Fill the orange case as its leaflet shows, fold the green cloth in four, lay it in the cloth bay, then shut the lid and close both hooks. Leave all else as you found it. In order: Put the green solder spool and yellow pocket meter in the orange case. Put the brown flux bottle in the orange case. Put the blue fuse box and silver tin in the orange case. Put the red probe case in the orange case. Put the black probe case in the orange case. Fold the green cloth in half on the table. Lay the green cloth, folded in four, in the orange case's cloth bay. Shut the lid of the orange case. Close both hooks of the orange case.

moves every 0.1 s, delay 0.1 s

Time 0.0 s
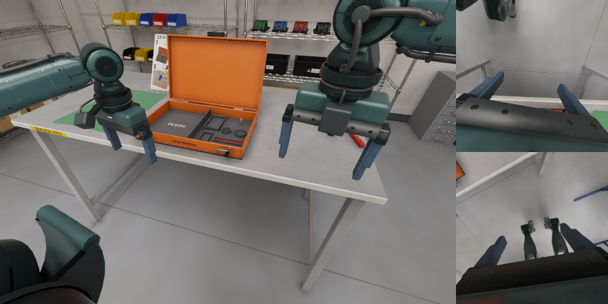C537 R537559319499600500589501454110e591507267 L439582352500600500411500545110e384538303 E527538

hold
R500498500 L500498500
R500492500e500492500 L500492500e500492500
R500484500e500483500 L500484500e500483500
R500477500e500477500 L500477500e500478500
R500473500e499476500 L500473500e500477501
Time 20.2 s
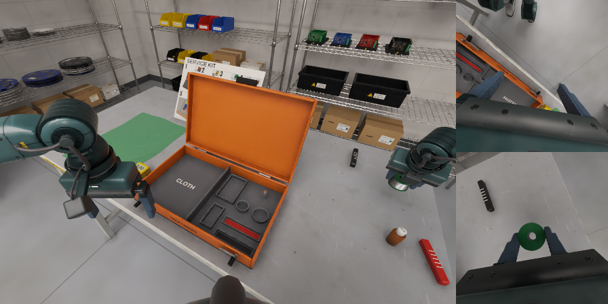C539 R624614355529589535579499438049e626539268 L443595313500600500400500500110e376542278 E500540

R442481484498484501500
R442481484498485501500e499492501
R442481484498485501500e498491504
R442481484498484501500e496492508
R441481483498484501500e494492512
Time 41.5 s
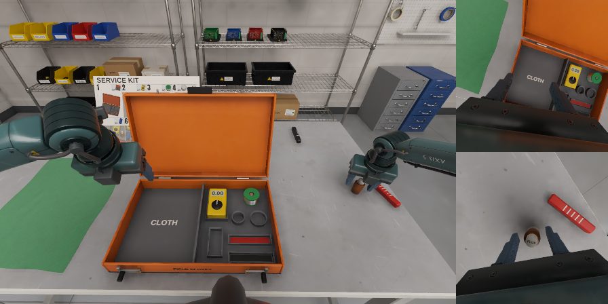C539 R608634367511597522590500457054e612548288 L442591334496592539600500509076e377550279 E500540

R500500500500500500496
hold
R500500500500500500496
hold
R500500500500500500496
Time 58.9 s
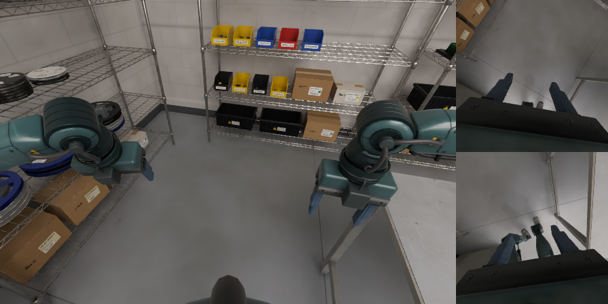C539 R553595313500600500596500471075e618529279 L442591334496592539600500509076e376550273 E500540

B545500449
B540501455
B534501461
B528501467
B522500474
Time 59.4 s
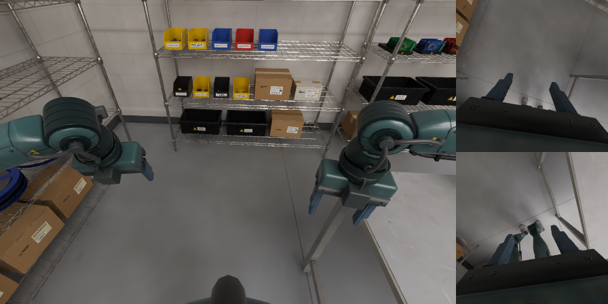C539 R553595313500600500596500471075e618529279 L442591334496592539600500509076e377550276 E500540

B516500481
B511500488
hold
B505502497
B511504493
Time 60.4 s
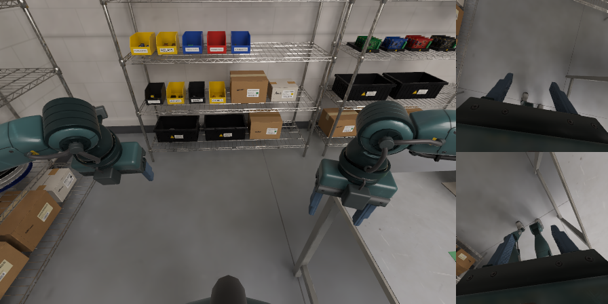C539 R553595313500600500596500471075e619529278 L442590334496592539600500509076e377550275 E500540

B558513461
B562514458
B566515456
B568515454
B569515453
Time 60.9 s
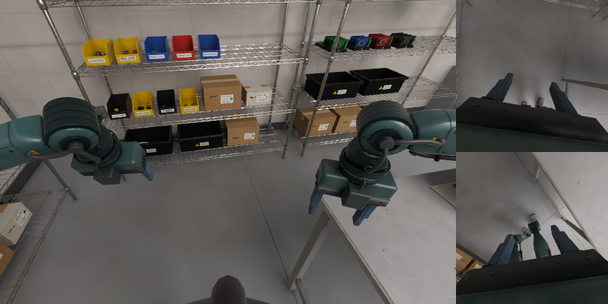C539 R553595313500600500596500471075e619529278 L442591334496592539600500509076e378550273 E500540

B569515453
B568515455
B565514457
B561513459
B556513462
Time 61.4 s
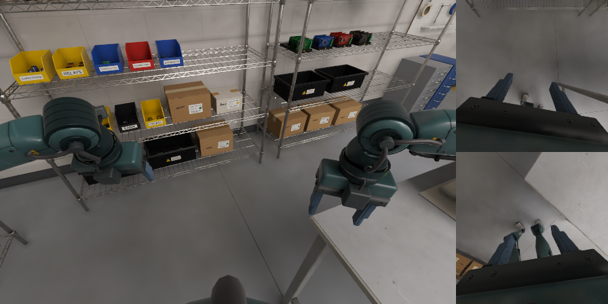C539 R553595313500600500596500471075e619529277 L442591334496592539600500509076e378550273 E500540

B550512466
B543510471
B535508476
B527507481
B519505487
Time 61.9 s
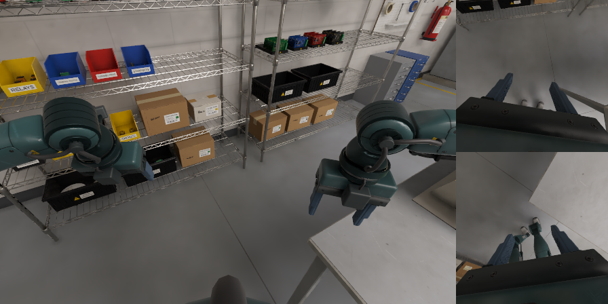C540 R553595313500600500596500471075e619529278 L442591334496592538600500509076e377550276 E500540

B510502493
B503502496
B502504491
B506508480
B510512469
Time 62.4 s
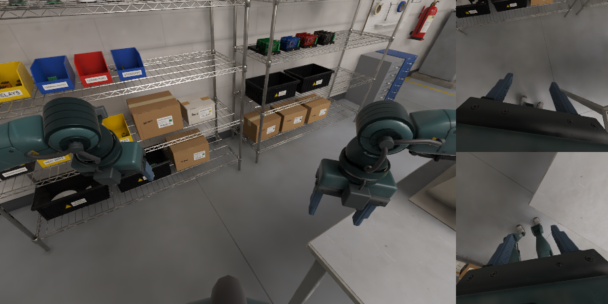C539 R553595313500600500596500471075e619529280 L442590334496592539600500509076e377550278 E500540

B514517460
B517520451
B519523443
B521526436
B524528431
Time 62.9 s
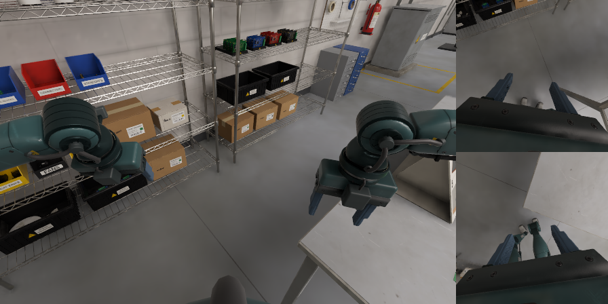C539 R553595313500600500596500471075e619529281 L442591334496592539600500509076e378550275 E500540

B526530426
B527531422
B527531419
B528532418
B528532418
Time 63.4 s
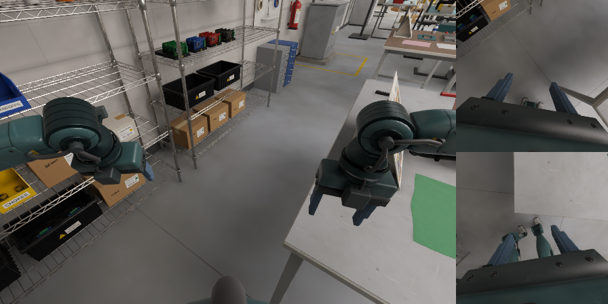C539 R553595313500600500596500471075e619529281 L442591334496592539600500509076e378550274 E500540

B528532420
B527530423
B525529427
B523526432
B520524439
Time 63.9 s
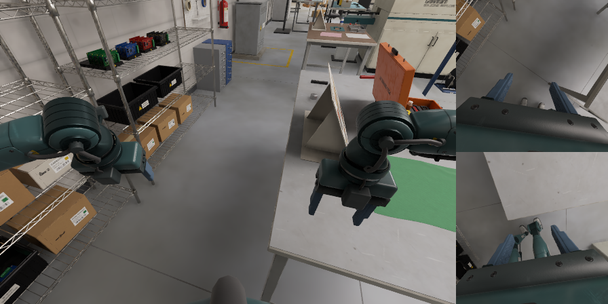C539 R553595313500600500596500471075e619529281 L442591334496592539600500509076e378550275 E500540

B518521446
B515519454
B512515464
B508511474
B505507483
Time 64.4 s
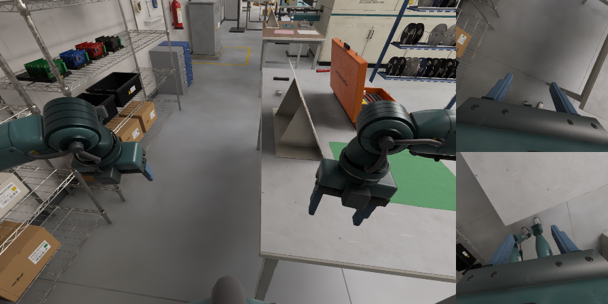C539 R553595313500600500596500471075e619529279 L442591334496592539600500509076e378550277 E500540

hold
hold
hold
B503502503
B511507513
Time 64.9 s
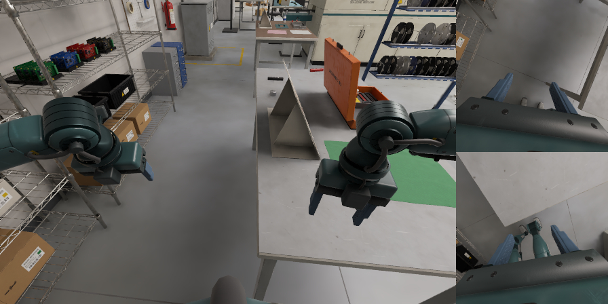C539 R553595313500600500596500471075e619529279 L442590334496592539600500509076e377550279 E500540

B521515529
B531523544
B540530556
B546534565
B548536569
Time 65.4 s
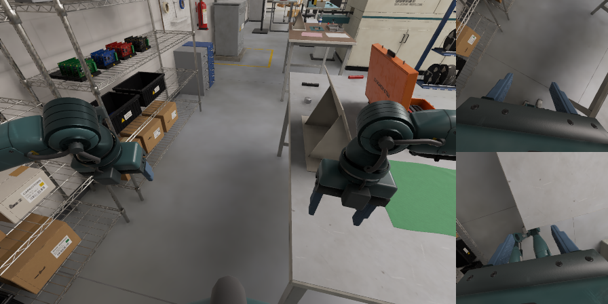C539 R553595313500600500596500471075e618529279 L442590334496592539600500509076e377550279 E500540

B548536570
B545534566
B540531559
B533525549
B524517535
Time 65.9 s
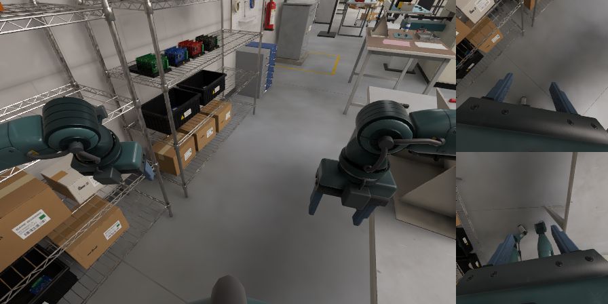C540 R553595313500600500596500471075e621529275 L442591334496592539600500509076e380550279 E500540

B514509520
B506504504
B506503490
B512505478
B522508467
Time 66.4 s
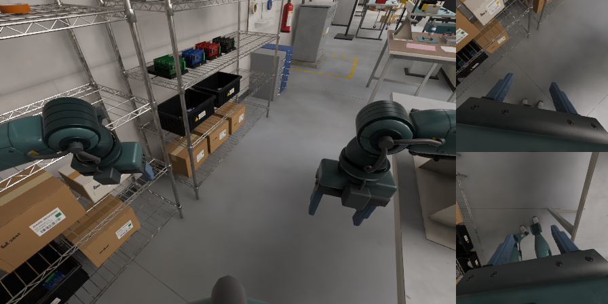C539 R553595313500600500596500471075e618529280 L442590334496592539600500509076e377550278 E500540

B530511457
B537513447
B542515439
B547517431
B551518426
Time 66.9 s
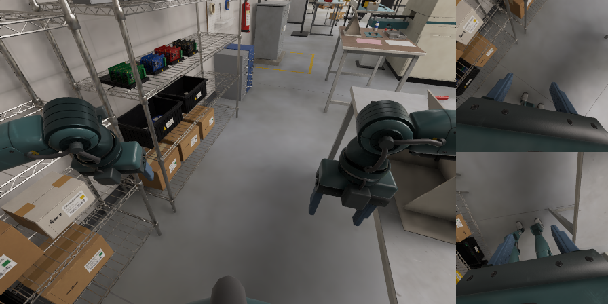C539 R553595313500600500596500471075e618529280 L442590334496592539600500509076e377550274 E500540

B553518422
B554518420
B554518420
B553518422
B550517426
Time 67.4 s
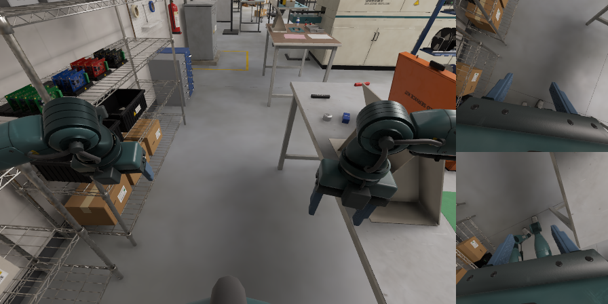C539 R553595313500600500596500471075e618529280 L442591334496592539600500509076e377550273 E500540

B546516431
B541515438
B536513447
B529511456
B522508466
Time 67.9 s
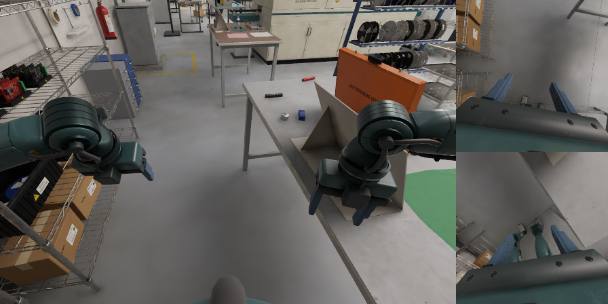C539 R553595313500600500596500471075e619529279 L442591334496592539600500509076e377550275 E500540

B514506478
B507503490
hold
B501502499
B502504496
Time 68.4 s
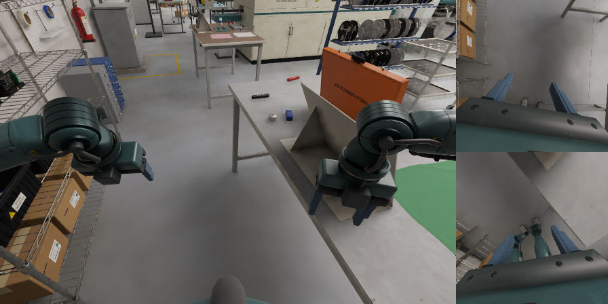C539 R553595313500600500596500471075e619529279 L442591334496592539600500509076e378550279 E500540

B504506493
B505507492
B507509490
B508511488
B509513486
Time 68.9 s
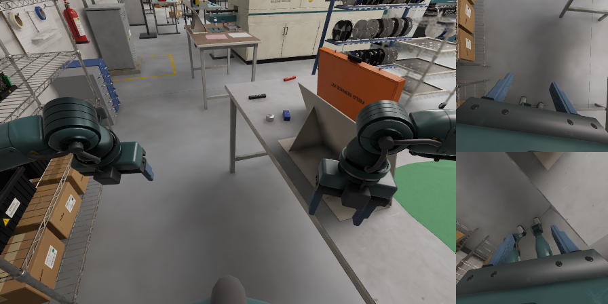C539 R553595313500600500596500471075e619529279 L442590334496592539600500509076e378550278 E500540

B510515485
B511516483
B512517481
B513519479
B514521477
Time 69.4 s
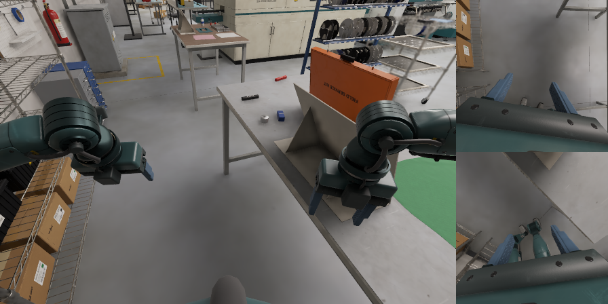C539 R553595313500600500596500471075e619529279 L442591334496592539600500509076e378550277 E500540

B515522476
B517524474
B518525473
B519526471
B519527470
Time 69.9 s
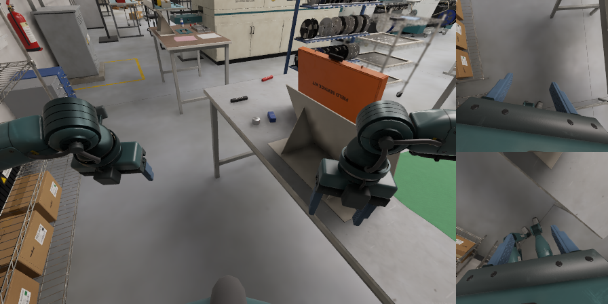C539 R553595313500600500596500471075e619529279 L442591334496592539600500509076e378550279 E500540

B520529468
B521531467
B523532466
B523532465
B524533463
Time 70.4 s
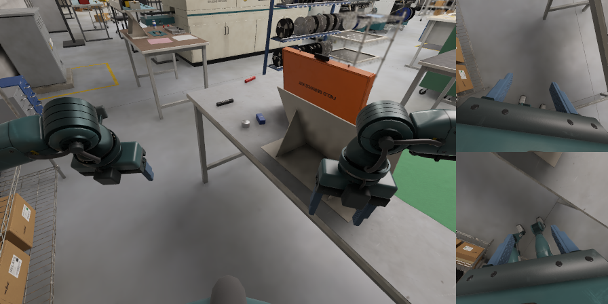C539 R553595313500600500596500471075e620529279 L442591334496592539600500509076e379550276 E500540

B524534462
B525535462
B526536461
B527537459
B527538458
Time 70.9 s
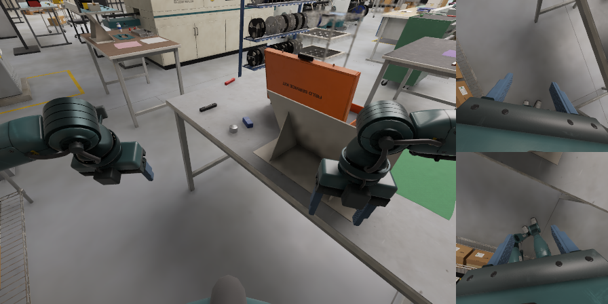C539 R553595313500600500596500471075e620529280 L442591334496592539600500509076e379550276 E500540

B527538458
B528538458
B529539457
B529540456
B529540456
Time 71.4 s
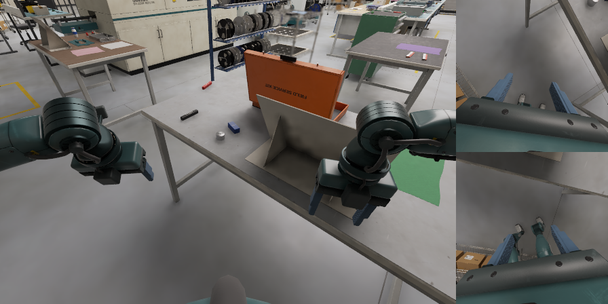C539 R553595313500600500596500471075e619529279 L442591334496592539600500509076e377550279 E500540

B529540456
B529540455
B529541455
B529541455
B530541456
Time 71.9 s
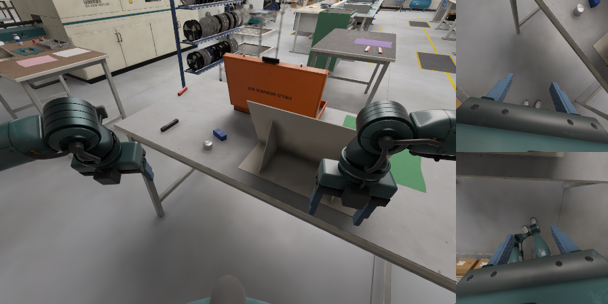C539 R553595313500600500596500471075e620529280 L442591334496592539600500509076e379550275 E500540

B530540455
B529540455
B529540456
B529540456
B529539457
